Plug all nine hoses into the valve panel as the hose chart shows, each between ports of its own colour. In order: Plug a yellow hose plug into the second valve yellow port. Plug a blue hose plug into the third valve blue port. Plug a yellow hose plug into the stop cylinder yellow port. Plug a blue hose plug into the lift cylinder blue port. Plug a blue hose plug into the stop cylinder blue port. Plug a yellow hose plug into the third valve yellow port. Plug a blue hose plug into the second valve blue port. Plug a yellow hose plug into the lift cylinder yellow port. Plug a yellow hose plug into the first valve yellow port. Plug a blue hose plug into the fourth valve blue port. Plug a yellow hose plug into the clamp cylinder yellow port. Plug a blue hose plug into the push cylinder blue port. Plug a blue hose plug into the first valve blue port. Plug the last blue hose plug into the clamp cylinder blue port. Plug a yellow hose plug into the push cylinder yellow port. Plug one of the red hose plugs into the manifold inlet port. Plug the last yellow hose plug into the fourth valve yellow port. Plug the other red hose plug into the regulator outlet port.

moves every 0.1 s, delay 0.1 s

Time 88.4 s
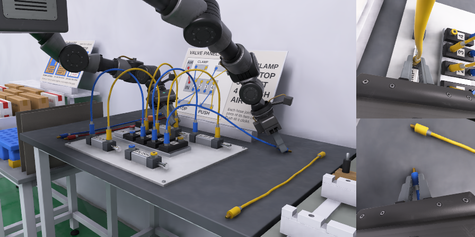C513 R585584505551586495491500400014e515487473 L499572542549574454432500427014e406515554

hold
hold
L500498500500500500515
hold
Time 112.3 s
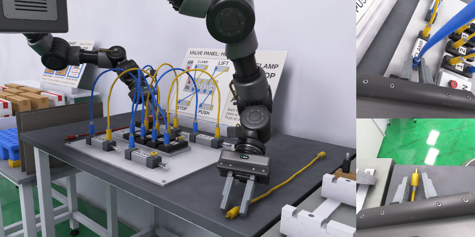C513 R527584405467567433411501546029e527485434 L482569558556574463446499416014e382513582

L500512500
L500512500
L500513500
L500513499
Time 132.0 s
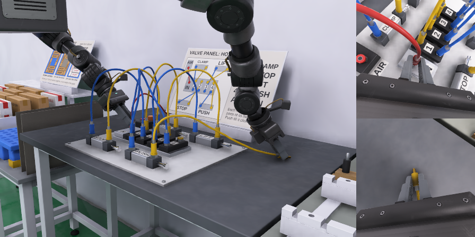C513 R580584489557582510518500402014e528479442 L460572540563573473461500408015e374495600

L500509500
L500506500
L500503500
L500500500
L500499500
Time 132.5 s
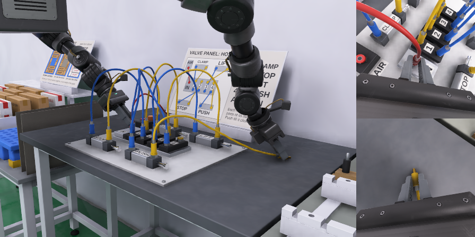C513 R580584489557582510518500402014e528479442 L460572540563573473461500408014e374495600

L500498500
hold
hold
L500498500500500500515
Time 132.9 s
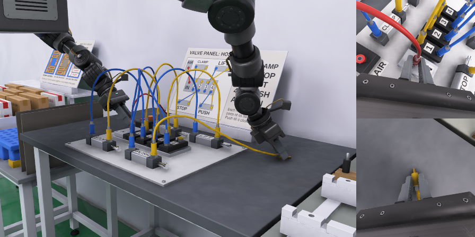C513 R580584489556582510517500402014e528479442 L460572540562574473461499408014e375494600

hold
hold
hold
hold
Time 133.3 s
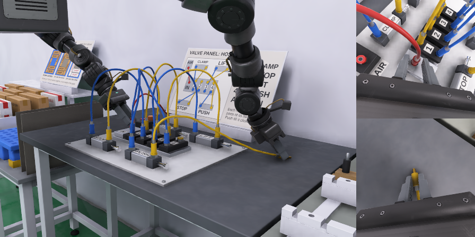C513 R580584489556582510517500402014e528479442 L460571540562574473461499408029e375494600

hold
R499497500 L497498501
R498492501500500501500 L494494503501501500500
R492486501501502504500 L490487507502502500500
R483481501503505509500 L488482513504505501500e496477513
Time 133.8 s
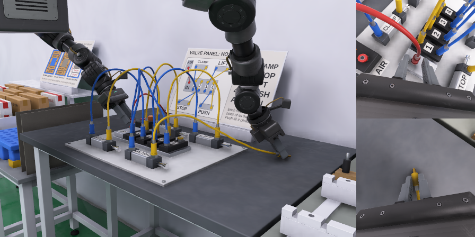C513 R580582489556582510517500402014e529478442 L459570541562574473460500408029e374493601

R471481502506508515500 L491482519508509502500
R460483503507511521500 L498486524512513503500
R453487504508513524500 L503491527515516505500
R449488505508514526500 L508493529517519506500
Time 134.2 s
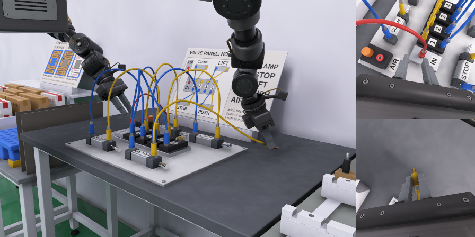C513 R568575490539591511505510401014e531472436 L456564548557578475449509415029e374484606

R448488505509514527500 L510493532518520506500
R446487506509514528500 L510493532518521506500
R446487505508515528500e501496484 L510493534519522507500e530464495
R446488506508515527500e500498485 L511492534520522508500e533464492
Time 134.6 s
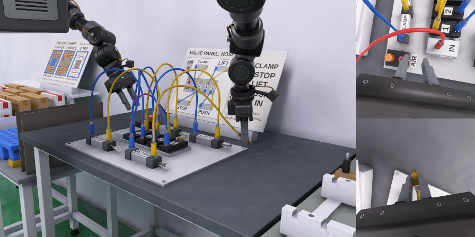C513 R548571492509598518481520404014e531469430 L460561560544587481427523435029e383471606

R448489507507514526500 L512492535520522508500e534467488
R449491508507513525500 L512493535519522508500e532470486
R451492510506513524500 L513493534519522508500e532473483
R452493513506513524500 L515493534519522508500
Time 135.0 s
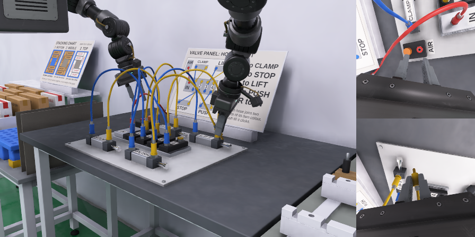C513 R529567495481594528458518411014e531469424 L464558574531595493410527467029e395459602

R453493515505513523500 L517494533519522508500e530486479
R455493517504512522500 L519496532519522509500e531494476
R459494517504511520500 L522498529519522509500e531503474
R465497516503509518500 L525501526519522509500e533510470
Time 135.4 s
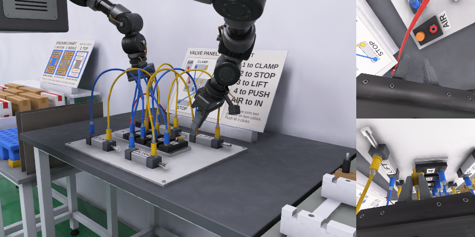C513 R511564501461583539439509421014e530474421 L471556586521597509402521501029e407452594

R473501513503507514500 L527505522519522509500e531517467
R484505509502505509500 L526509517518520509500e530523464
R492505504 L522512512515517507500e524525468
R497503501 L516512508510512505500e516522475
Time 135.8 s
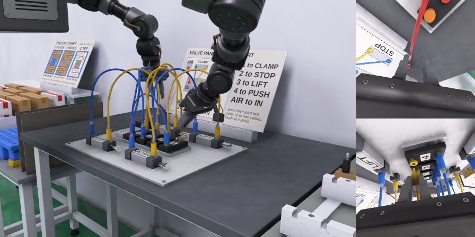C513 R502565506451575545432500427014e528479421 L481558594515595527405506532029e418458582

L509509505506507502500e510514485
R499500500500500500500 Le504508493
hold
hold
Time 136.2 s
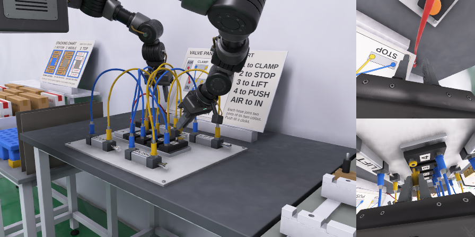C513 R502565506451574546432500427015e528480421 L485561596514593533408500540029e423463575

hold
R500503500 L501504498
R500506501 L501510496e501514496
R500507501 L501522496e501526492
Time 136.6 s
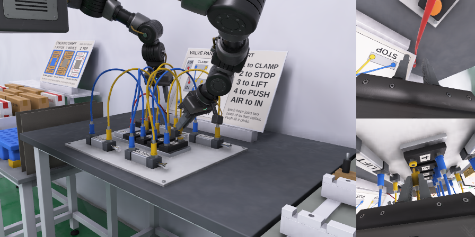C513 R502566506451574546432500427015e528480421 L485562595515593533408500540029e423464575

R500507501 L500531497e501533488
R500507500 L499538499e502537483
R499506500 L496539501501499500500e500535481
L488535504500497500500
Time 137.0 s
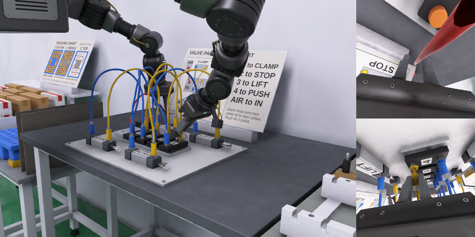C513 R502568506451574546432500427015e527482422 L485574595514594532408500540029e423475571

L478526508500495500500
L467515514500492500500
R500502500499500500500 L460507518501490500500
L460501523501489499500
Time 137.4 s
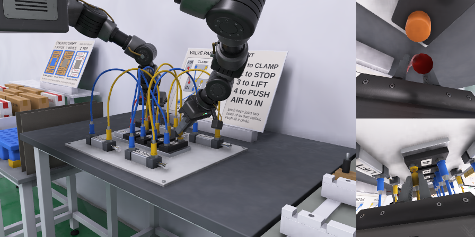C513 R502569506451574546432500427014e527482422 L476583598511593534405500533029e419482572

L465500527501489499500
L476500534502490500500
L486501539504491500500
L496500541505492500500
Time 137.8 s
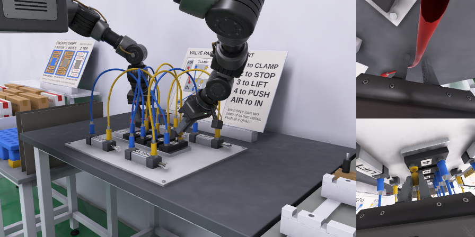C513 R502569506451574545432500427014e527482422 L464583609507592537402500519029e410481584

L500500540504493500500
L503499532504495499500
L502500522503496499500
L501500510
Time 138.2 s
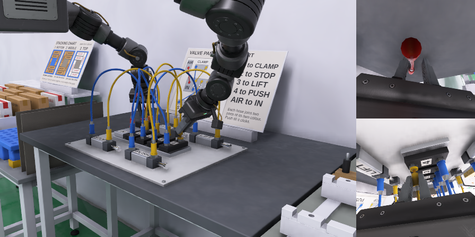C513 R502569506451574545432500427014e527482422 L464583623505590543401500511029e412485579

hold
hold
L501500500
hold
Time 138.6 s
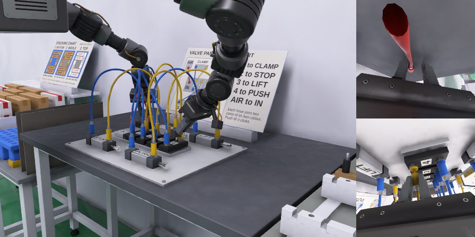C513 R502569506451574546432500427014e527482422 L464583625504590544400500509029e413486577

hold
hold
hold
R500505500 L500500504503501500500
R500508500 L501499509506502500500
